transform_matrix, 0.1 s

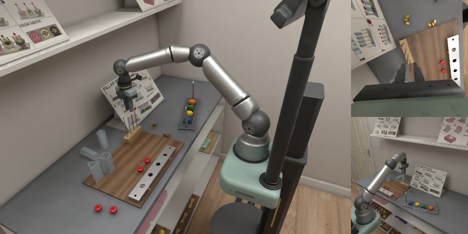R 659 65 1029, 0 0 -100, -97 25 0, 21. Camera -29 874 1671, 38 -73 -57, -90 -43 -5
matrix: -0.245 -0.969 -0.004 0.659 -0.969 0.245 0.003 0.065 -0.002 0.004 -1.000 1.029; gripper: 0.021

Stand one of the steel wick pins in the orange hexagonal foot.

matrix: -0.253 -0.967 0.001 0.669 -0.967 0.253 -0.003 0.078 0.002 -0.001 -1.000 1.012
